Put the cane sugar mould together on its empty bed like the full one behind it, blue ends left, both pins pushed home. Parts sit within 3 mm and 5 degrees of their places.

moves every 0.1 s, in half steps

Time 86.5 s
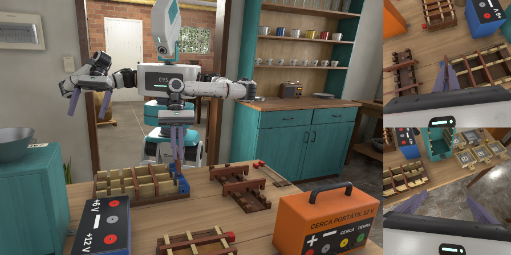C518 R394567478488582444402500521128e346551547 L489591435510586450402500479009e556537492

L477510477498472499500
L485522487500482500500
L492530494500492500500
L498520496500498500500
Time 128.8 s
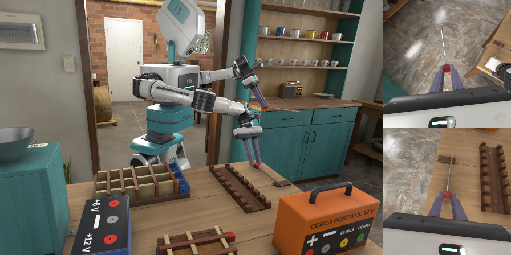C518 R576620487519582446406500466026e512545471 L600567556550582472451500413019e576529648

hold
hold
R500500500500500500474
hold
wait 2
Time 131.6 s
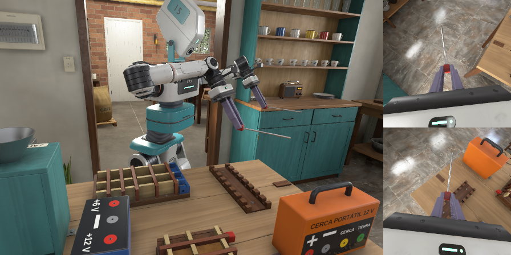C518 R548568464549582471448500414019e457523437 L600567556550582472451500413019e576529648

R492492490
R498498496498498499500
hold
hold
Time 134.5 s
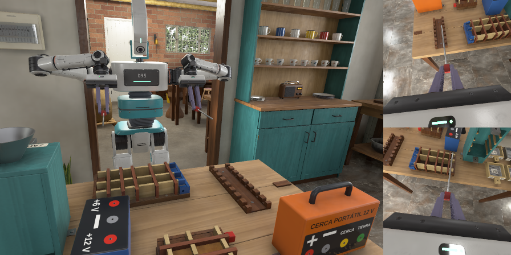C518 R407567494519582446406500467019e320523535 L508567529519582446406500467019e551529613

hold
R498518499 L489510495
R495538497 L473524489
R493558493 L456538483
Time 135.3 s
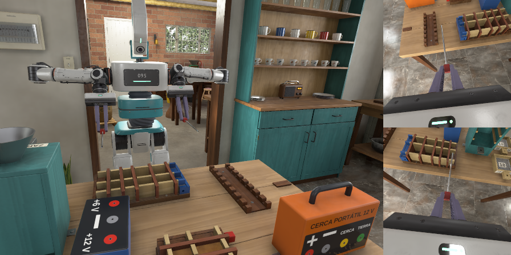C518 R404590492519582446406500467019e317534536 L492581523519582446406501467019e543533597

R493574493e493522503 L428562471e454520433
R493554496 L428560471
R495538497 L429558474
R498518499 L436556477
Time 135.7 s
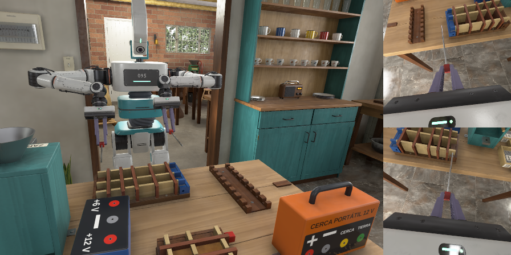C518 R403603490519582446406500467019e316538536 L475595516519582446406501467019e531539582

R500504500 L447546479
L460534485
L472524491
L487510494
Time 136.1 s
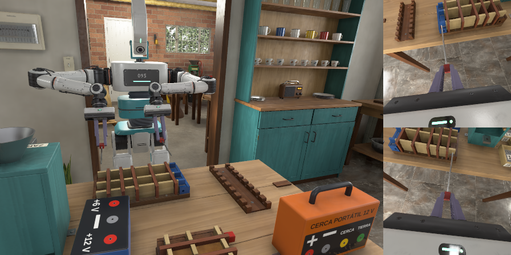C518 R403604490519582446406500467019e316538536 L466604512519582446406501467019e523544575

hold
L500500500
hold
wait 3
R499516502 L500516500497500501500
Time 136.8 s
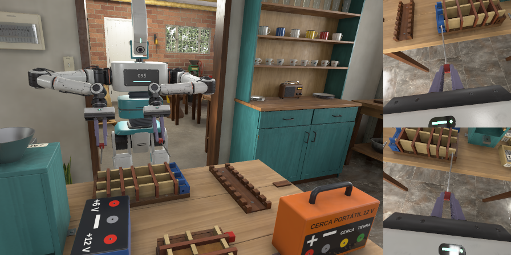C518 R403604490519582446406500467019e316538536 L466604512519582446406500467019e523544575

R499532502 L500532500
R499540497 L501538498498502499500
R499538497 L501536498
R501532498 L501530498
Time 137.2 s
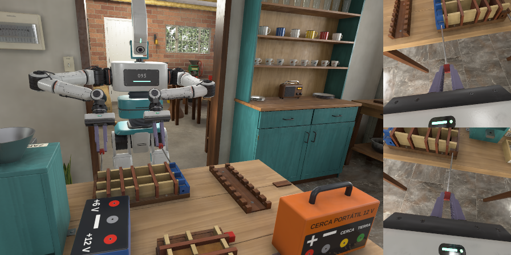C518 R403612490519582446406500467019e317542535 L466612512519581445405500468019e523549575

R502522497 L502522497
R502512494 L502514494
R503506492 L503508492
R504502491 L502502489
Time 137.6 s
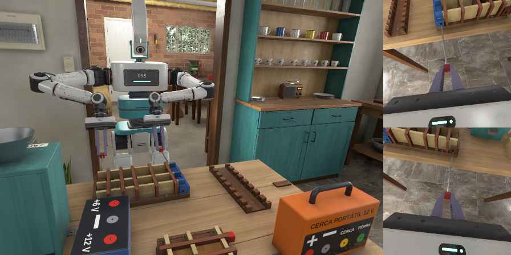C518 R403615489519582446406500467019e318543535 L466615511519581445405500468019e523551575

R505500489 L503500488e501490498
R504500486 L504498486
R504500486e509492494 L504498486
R504500486 L504500486
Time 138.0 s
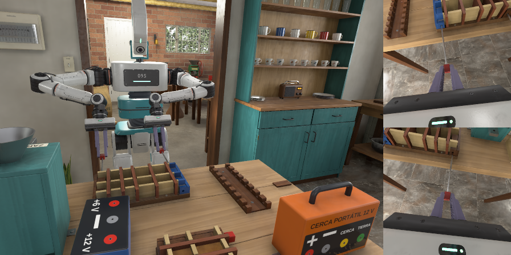C518 R404615486519582446406500467019e319543534 L467615508519581445405500468019e522549575

R506498484 L504500486
R506498484 L506498484
R507500483 L506498480
R504500486
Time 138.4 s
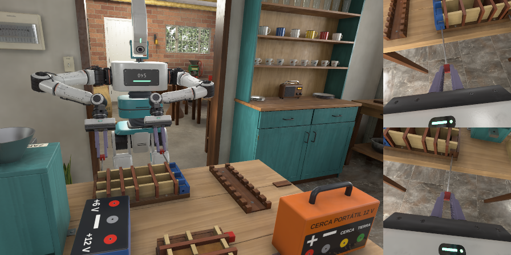C518 R405615484519582446406500467019e321542533 L468615506519582445405500468019e522549575

hold
hold
R509500472 L511500473
R515500452 L518500452
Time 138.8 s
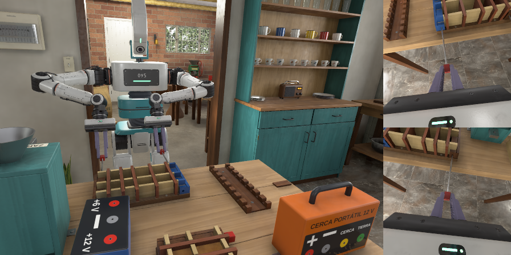C518 R406615482519582446406500467019e322542532 L468615504519582445405500468019e522549575

R522500438 L523500436
R525500430 L526500429
R525500427 L526500426
R526498426e537496481 L527500424
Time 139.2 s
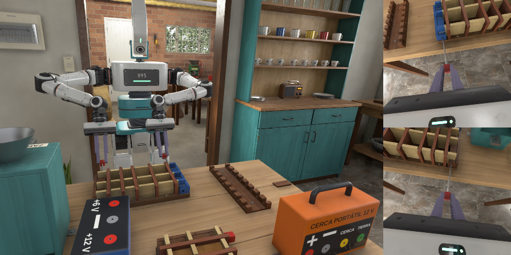C518 R410615470518583447406500467019e328543528 L473615491519582446405500468019e519549573

R526498426e542494480 L527498424
R526498426 L528498425
R526500426 L528500425
R525500427 L527500427
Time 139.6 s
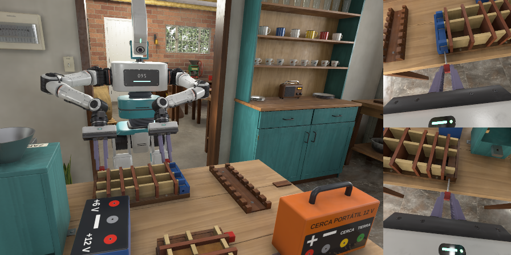C518 R415615455518583447406500467019e338543524 L478615477519582446405500468019e514550570

R521500437 L523500436
R517500449 L519500450
R511498469 L511500469
hold
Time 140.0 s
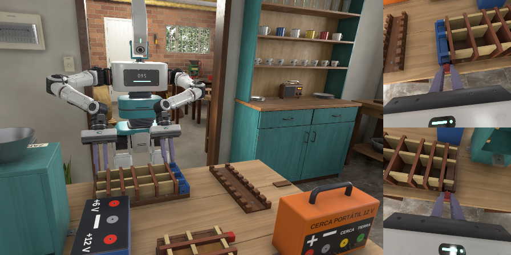C518 R418615446518583447406500467019e344544522 L481615468519582446405500468019e509550567

L504498491
hold
hold
R501500496498500499500 L502500497
R500500500500500500511 L500500500500500500511
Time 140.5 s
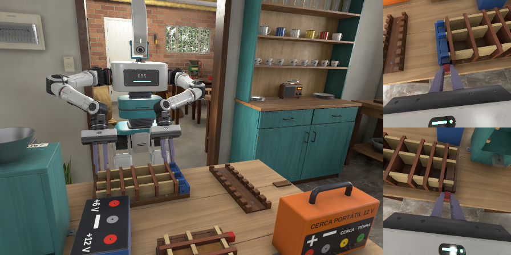C518 R418615446518582447406500467019e344544522 L481615468519582445405500468019e509550567

R499500502 L499500502
hold
hold
R499498502 L499498502
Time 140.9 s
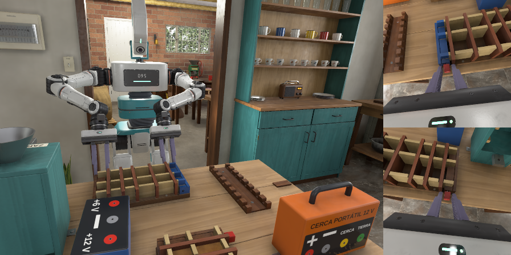C518 R418615446518583447406500467030e344544522 L481615468519582446405500468030e509550567

R497488508 L497488508
R494472516 L496472517
R492454526 L491456528
R490442532 L488442533e522460507
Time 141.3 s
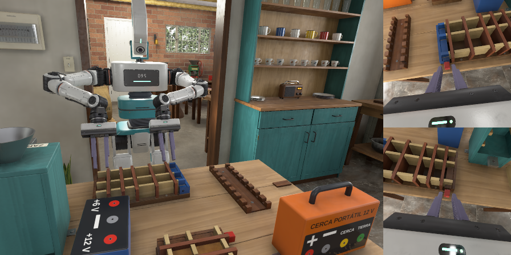C518 R417608451518582446406500467030e341541523 L479608473519582445405500468030e512547568

R490428532 L489428531e518454505
R489420531e473460511 L492418530
R489414527e481452511 L490414529e516458508
R492412523 L491412525
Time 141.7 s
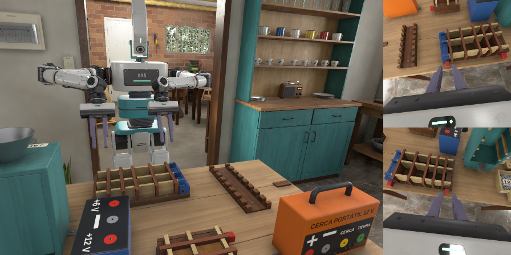C518 R414589457518582446406500467030e335532526 L477589479518582445405500468030e516537570

R493428522 L493428522
R496436517 L494436516
R496452514 L495452511
R497466508 L497468508
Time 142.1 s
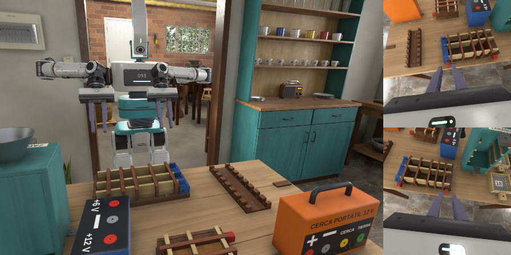C518 R413576461518582447406500467030e332527528 L476577483518582445405500468030e517530571

R498486503 L498484503
R500496500
hold
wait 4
R501500498
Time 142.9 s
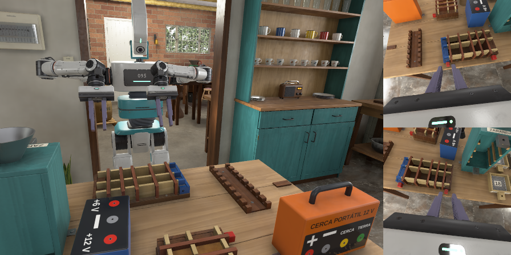C518 R413575461518583447406500467030e332526528 L475575483519582446405500468030e517529571

hold
hold
hold
hold
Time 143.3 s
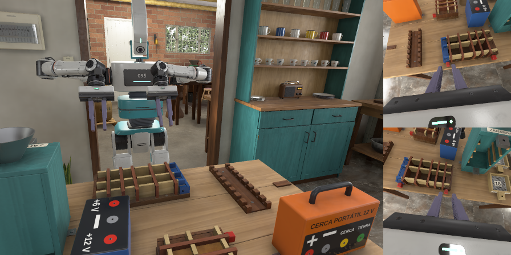C518 R413575461518583447406500467030e333526528 L475575483519582446405500468030e517529571

hold
hold
hold
hold
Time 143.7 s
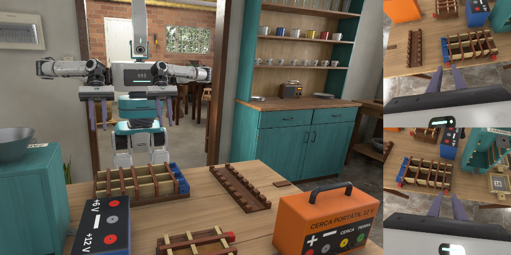C518 R413575461518583447406500467030e333526528 L475575483519582446405500468030e517529571

done
